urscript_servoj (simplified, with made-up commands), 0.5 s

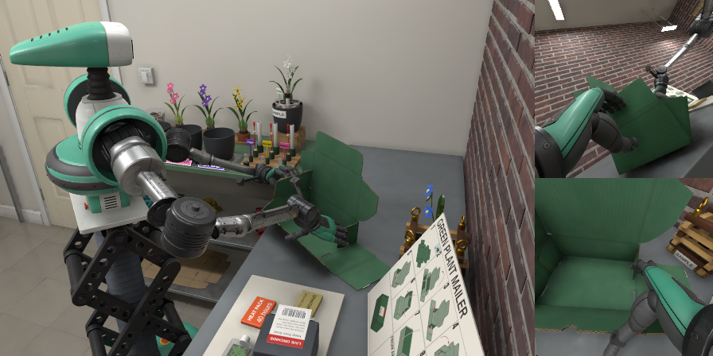R joints 18 75 -34 100 82 -37 36, 478 -335 905, -3 51 -86, 97 -19 -15, 96, tips 14 -36 106, 23 129 108, 1 130 107, -13 131 104, -31 126 83. L joints 49 -4 -34 23 137 -78 -118, 528 -112 945, 5 -93 -35, -3 35 -94, 65, tips 15 -7 124, 21 -87 126, 4 -87 125, -13 -88 122, -28 -89 109. Torso joints 330. Base. Camera -122 -1234 1650, 40 80 -45, 88 -47 -4
right: servoj([0.3226, 1.3105, -0.5949, 1.7400, 1.4278, -0.6534, 0.6280])
right: rq_move(0)
right: set_thumb([0.014, -0.036, 0.106])
right: set_index([0.023, 0.129, 0.108])
right: set_middle([0.001, 0.130, 0.107])
right: set_ring([-0.013, 0.131, 0.104])
right: set_little([-0.031, 0.126, 0.083])
left: servoj([0.8508, -0.0666, -0.5891, 0.4064, 2.3865, -1.3613, -2.0600])
left: rq_move(82)
left: set_thumb([0.015, -0.007, 0.124])
left: set_index([0.021, -0.087, 0.126])
left: set_middle([0.004, -0.087, 0.125])
left: set_ring([-0.013, -0.088, 0.122])
left: set_little([-0.028, -0.089, 0.109])
set_torso([0.330])
set_base([0.000, 0.000, 0.0000])

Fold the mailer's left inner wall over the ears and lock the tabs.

right: servoj([0.2841, 1.3257, -0.6031, 1.7766, 1.3464, -0.5663, 0.7198])
right: set_thumb([0.007, -0.031, 0.110])
right: set_index([0.010, 0.132, 0.103])
right: set_middle([0.015, 0.122, 0.112])
right: set_ring([-0.013, 0.130, 0.105])
right: set_little([-0.031, 0.125, 0.082])
left: servoj([0.8550, -0.0694, -0.5895, 0.3981, 2.3861, -1.3623, -2.0614])
left: rq_move(81)
left: set_thumb([0.015, -0.007, 0.125])
left: set_index([0.021, -0.088, 0.126])
left: set_middle([0.004, -0.086, 0.125])
left: set_ring([-0.013, -0.087, 0.122])
left: set_little([-0.028, -0.090, 0.109])
set_base([0.000, 0.000, -0.0003])
